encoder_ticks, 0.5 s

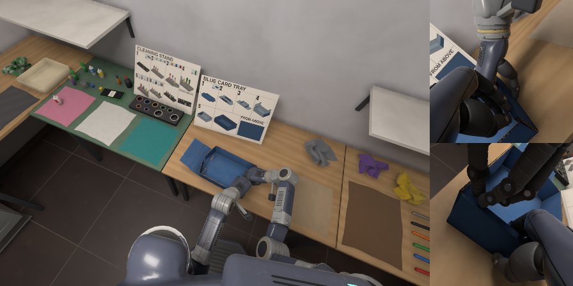R joints -39 28 48 72 20 -87 -84, 478 -31 16, 1 5 -100, 21 98 5, 5, tips 16 43 122, 20 63 124, 4 62 124, -13 62 121, -28 61 109. L joints 51 -19 -66 110 0 -55 -23, 410 5 81, 18 -10 -98, -85 48 -21, 0, tips 15 -39 125, 21 -52 124, 4 -55 125, -12 -55 122, -28 -57 109. Torso joints 601. Base. Camera 96 121 1004, 50 7 -86, 21 -98 5
1608,2365,2589,2865,2270,1059,1091,5,16,43,122,20,63,124,4,62,124,-13,62,121,-28,61,109,2623,1833,1297,3300,2046,1418,1790,0,15,-39,125,21,-52,124,4,-55,125,-12,-55,122,-28,-57,109,601,0,0,2048

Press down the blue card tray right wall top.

1611,2365,2588,2855,2261,1064,1088,0,16,49,119,20,57,123,4,59,123,-12,61,120,-27,61,109,2627,1841,1299,3264,2043,1426,1789,3,15,-40,124,22,-61,128,4,-54,125,-12,-54,122,-28,-56,109,599,0,0,2048
